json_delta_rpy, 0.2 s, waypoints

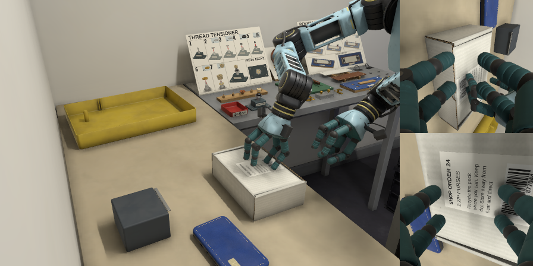R 533 -114 104, 43 1 -91, -90 -3 -43, 56, tips 18 -33 131, 19 40 131, -19 40 131, -19 -32 131. L 400 -22 144, 81 2 -59, 59 1 81, 22, tips 18 19 131, 19 -20 131, -19 -19 131, -19 19 131. Base. Camera 982 589 607, -32 -83 -45, -93 38 -3

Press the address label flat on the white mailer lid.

{"right": {"position": {"x": 46.7, "y": 1.7, "z": -7.0}, "rotation": {"roll": 0.2, "pitch": -0.8, "yaw": 0.2}, "grip": 0.54, "thumb": {"thumb_x": 0.0, "thumb_y": 0.5, "thumb_z": -0.1}, "index": {"index_x": 0.0, "index_y": 3.0, "index_z": 0.9}, "middle": {"middle_x": 0.0, "middle_y": 2.0, "middle_z": 1.0}, "ring": {"ring_x": 0.0, "ring_y": 0.3, "ring_z": -0.1}}, "left": {"position": {"x": 2.1, "y": 0.3, "z": -0.9}, "rotation": {"roll": 0.0, "pitch": 0.2, "yaw": -0.3}, "grip": 0.19, "index": {"index_x": 0.0, "index_y": 0.7, "index_z": -1.2}, "middle": {"middle_x": 0.0, "middle_y": 0.4, "middle_z": -0.2}, "ring": {"ring_x": 0.0, "ring_y": 0.7, "ring_z": -0.1}}}
